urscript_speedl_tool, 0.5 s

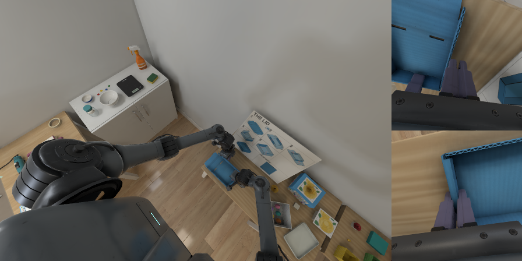R 253 912 49, 0 100 0, -71 0 71, 9. L 220 877 189, 24 94 -23, 64 3 77, 4. Base. Camera 936, 0 92 40, 100 0 0

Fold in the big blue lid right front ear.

speedl(in_tool([0.000, 0.000, 0.000, 0.00, 0.00, 0.00]), a=5) # right
rq_move(255) # right
speedl(in_tool([0.082, 0.033, -0.009, -0.04, 0.28, -0.30]), a=5) # left
rq_move(255) # left
set_base([0.000, 0.000, 0.000])
